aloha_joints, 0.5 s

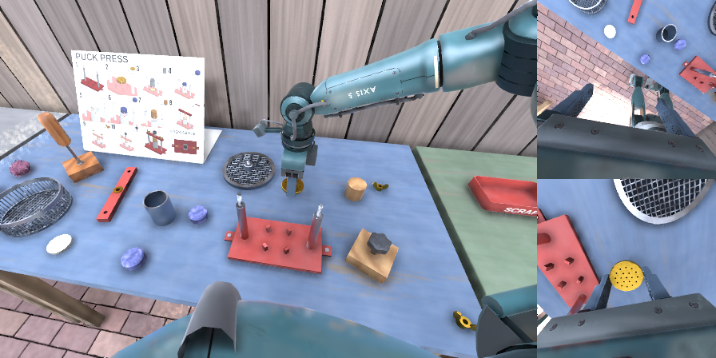R joints 110 28 -127 94 -73 63 -11, 485 -146 921, 1 -1 -100, 92 -38 1, 54. L joints 148 65 -115 112 -57 107 -133, 340 306 1184, -1 -1 -100, 0 -100 1, 110. Torso joints 397. Base. Camera 109 -15 1327, 70 -13 -71, -18 -98 0
[2.579, 1.132, -2.011, 1.956, -0.998, 1.875, -2.321, 1.00, 1.927, 0.482, -2.212, 1.647, -1.269, 1.107, -0.186, 0.49, 0.397, 0.000, 0.000, 0.000]

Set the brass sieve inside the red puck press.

[2.580, 1.132, -2.011, 1.957, -0.998, 1.875, -2.321, 1.00, 2.024, 0.427, -2.232, 2.023, -1.362, 1.008, 0.336, 0.44, 0.397, 0.000, 0.000, 0.000]
